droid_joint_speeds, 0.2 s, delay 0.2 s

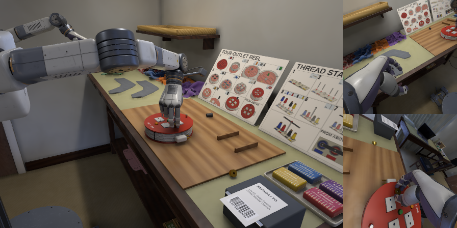R joints 103 34 -117 71 97 -110 164, 573 -338 871, 1 0 -100, -66 -75 -1, 16, tips 14 31 125, 25 62 125, 6 62 125, -10 43 56, -22 42 51. L joints 68 96 -48 116 114 -68 16, 422 359 1030, -10 -36 -93, -97 23 2, 27, tips 15 -14 124, 21 -77 125, 6 -34 76, -9 -32 67, -20 -34 61. Torso joints 588. Base. Camera 162 -966 1225, 49 78 -39, 85 -53 0

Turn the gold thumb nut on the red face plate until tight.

[0.24, 0.41, -0.12, 0.98, -0.93, 0.62, -1.30, 0.73, 0.000, 0.007, 0.000, 0.000, 0.000, 0.000, 0.000, 0.000, 0.000, 0.000, -0.001, 0.018, 0.001, -0.006, 0.023, 0.00, -0.02, 0.00, 0.00, -0.01, -0.01, 0.01, 0.72, 0.000, 0.000, 0.000, 0.000, 0.000, 0.000, 0.000, 0.000, 0.000, 0.000, 0.000, 0.000, 0.000, 0.000, 0.000, 0.001, 0.000, 0.000, 0.00]
